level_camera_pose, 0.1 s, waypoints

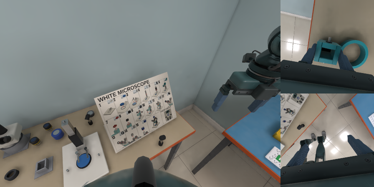R 305 280 249, -1 100 0, 100 1 -2, 110. L -805 566 67, -13 97 22, 88 1 47, 56. Base. Camera 610, 0 66 75, 100 0 0
R576570312499600500600501498110 L299641267487597522588501547056 B500500500

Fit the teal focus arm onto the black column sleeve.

R576570312500600500600500498110 L307630270490597522592500538046
